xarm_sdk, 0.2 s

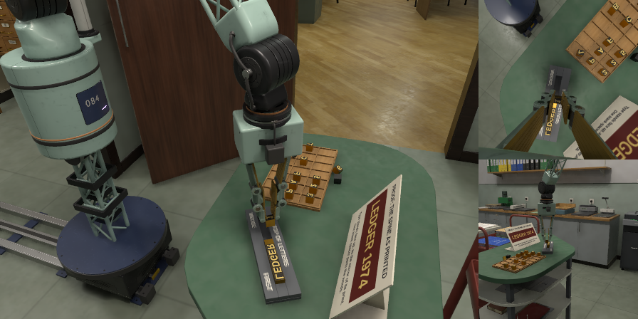R 857 -286 91, -1 2 -100, 83 55 0, 19. Camera 1049 -858 647, -33 75 -57, 93 37 -6
arm.set_servo_cartesian([857.5, -286.0, 90.9, 179.7, -1.3, 123.4])
arm.set_gripper_position(90)

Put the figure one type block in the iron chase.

arm.set_servo_cartesian([857.5, -299.4, 79.8, 180.1, 0.1, 120.4])
arm.set_gripper_position(0)
